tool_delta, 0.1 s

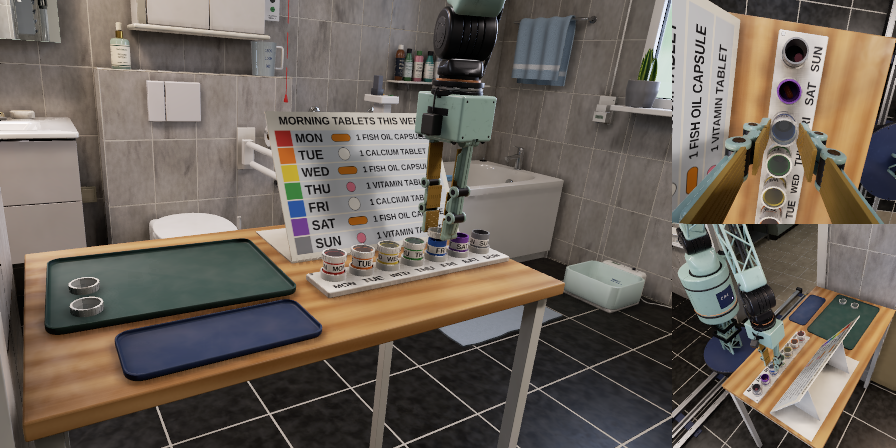R 216 271 904, 0 100 0, 51 0 -86, 41. Camera 356, 2 30 95, 100 -6 0

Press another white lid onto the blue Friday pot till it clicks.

R499500503500500500491
